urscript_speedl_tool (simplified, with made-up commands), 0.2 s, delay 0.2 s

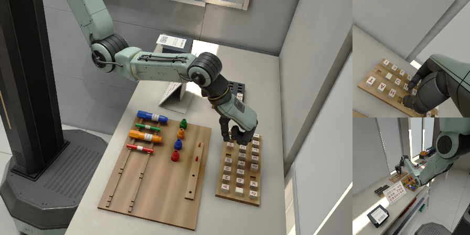R 255 722 730, 0 100 0, 97 0 -24, 8, tips 19 37 148, 21 75 150, 8 52 89, -14 49 79. Base. Camera 805, 8 67 74, 99 -11 0

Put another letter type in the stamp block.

speedl(in_tool([-0.020, 0.003, 0.083, 0.00, 0.00, 0.00]), a=5)
rq_move(236)
set_thumb([0.000, 0.000, 0.000])
set_index([0.000, 0.000, 0.000])
set_middle([0.000, 0.000, 0.000])
set_ring([0.000, 0.000, 0.000])
set_base([0.000, 0.000, 0.00])
